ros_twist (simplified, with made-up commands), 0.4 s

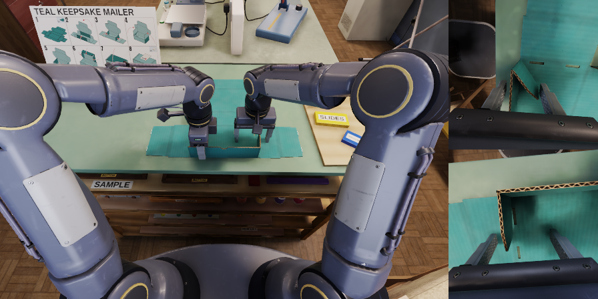R 491 -91 15, 0 0 -100, 0 100 0, 90. L 433 65 46, 0 0 -100, 100 0 0, 56. Base. Head 0 54. Camera 44 0 577, 58 0 -81, 0 -100 0

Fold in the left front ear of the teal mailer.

right_twist: {linear: {x: 0.000, y: 0.000, z: 0.000}, angular: {x: 0.00, y: 0.00, z: 0.00}}
right_gripper: {position: 0.090}
left_twist: {linear: {x: 0.017, y: 0.054, z: 0.074}, angular: {x: 0.00, y: 0.00, z: 0.00}}
left_gripper: {position: 0.079}
cmd_vel: {linear: {x: 0.000, y: 0.000}, angular: {z: 0.000}}
head: {pan: 0.00, tilt: 0.00}
